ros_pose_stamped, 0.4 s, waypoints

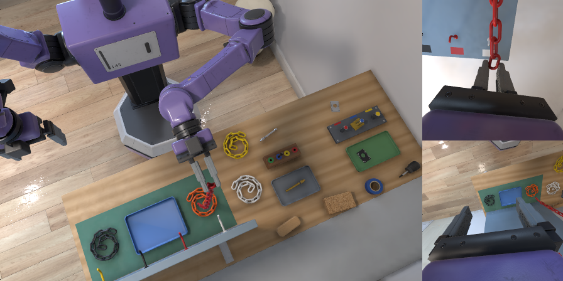R 454 -252 1292, 0 0 -100, 0 100 0, 94. L 664 89 1255, 98 7 -21, -5 99 11, 20. Camera 770 39 1994, -27 11 -96, 34 94 1
right_pose: {position: {x: 0.4542, y: -0.2516, z: 1.2915}, orientation: {x: 0.000, y: 1.000, z: 0.000, w: 0.000}}
right_gripper: {position: 0.0940}
left_pose: {position: {x: 0.6639, y: 0.0894, z: 1.2554}, orientation: {x: 0.013, y: 0.778, z: 0.057, w: 0.626}}
left_gripper: {position: 0.0198}

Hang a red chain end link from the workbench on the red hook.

right_pose: {position: {x: 0.4540, y: -0.2510, z: 1.2917}, orientation: {x: 0.000, y: 1.000, z: 0.000, w: 0.000}}
left_pose: {position: {x: 0.6754, y: 0.0457, z: 1.2381}, orientation: {x: -0.020, y: 0.776, z: 0.019, w: 0.630}}
left_gripper: {position: 0.0000}
